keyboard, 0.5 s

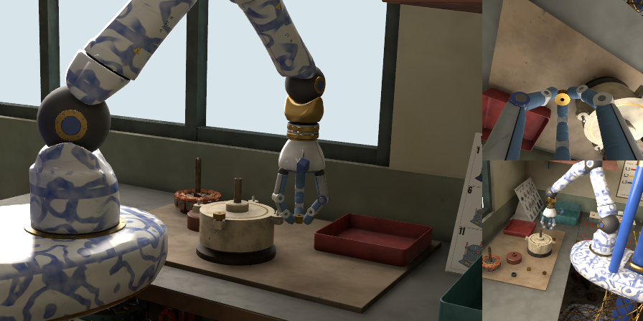R 121 354 1318, 0 100 0, -83 0 55, 18, tips 0 -18 146, 15 8 146, -15 8 146. Base. Camera 473, 1 19 98, 100 -3 0

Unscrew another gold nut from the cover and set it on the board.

> d51 f46 s75 e56 x15
